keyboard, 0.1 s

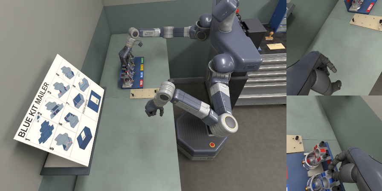R -212 916 1095, -2 100 0, -73 -2 -68, 0, tips 6 42 125, 25 55 126, 7 45 74, -9 41 65, -21 40 59. L 3 833 556, 24 96 -11, 87 -26 -43, 12, tips 15 -27 124, 15 -65 125, 7 -43 74, -10 -40 66, -22 -39 60. Base. Camera 1074, -7 77 64, 100 9 0

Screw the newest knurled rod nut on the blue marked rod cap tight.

R> thumb 1 0 0 L> x1
